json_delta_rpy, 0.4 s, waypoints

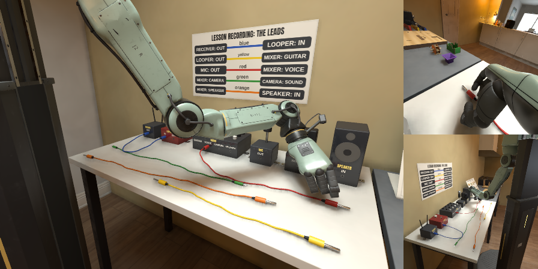R 685 -97 32, 40 -15 -91, -35 -94 0, 21, tips 22 28 129, 23 84 130, 8 52 89, -13 49 80. Base. Camera 217 -553 375, 19 94 -30, 98 -20 -1

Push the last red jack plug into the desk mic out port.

{"arm": {"position": {"x": 0.9, "y": 1.0, "z": -1.4}, "rotation": {"roll": 0.2, "pitch": 0.0, "yaw": 0.2}, "thumb": {"thumb_x": 0.3, "thumb_y": -0.7, "thumb_z": -0.5}, "index": {"index_x": -0.1, "index_y": -0.1, "index_z": 0.0}, "middle": {"middle_x": 0.0, "middle_y": 0.0, "middle_z": 0.1}, "ring": {"ring_x": 0.0, "ring_y": 0.0, "ring_z": 0.1}}, "base": {"forward": 0.1, "left": 0.0, "turn_left": 0.0}}
